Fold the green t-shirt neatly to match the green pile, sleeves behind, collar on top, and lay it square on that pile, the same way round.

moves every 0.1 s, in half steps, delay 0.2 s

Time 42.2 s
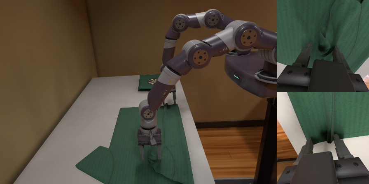C524 R538662552507600498400507506059e556537548 L502661427500600500600500494060e548552431

R486506501505500526500 L492506502498500523500
R480504502504500520500 L482504503499500516500
R472500501502500510500 L470500504500500510500
R467498500501500506500 L462498503499500506500
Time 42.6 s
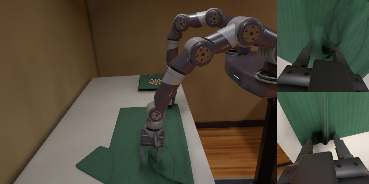C524 R534664552488599503401488506059e557537547 L500663427483599499598517494060e550550431

R465498501 L462498501499500506500
R468498502501500504500 L464498503499500506500
R470498502499500504500 L464496503499500506500
R470496502499500504500 L464496503499500506500
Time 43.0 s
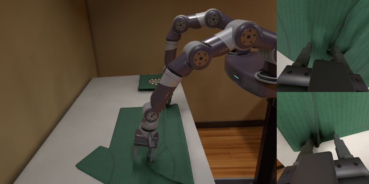C524 R527664552484599503401484505059e556539546 L492663428479598499598521494060e549553432

R468498502501500504500 L462498503502500508500
R466498503501500504500 L462498503502500508500
R465494501501500504497 L466494503499500506497
R458478502 L472478501499500506500
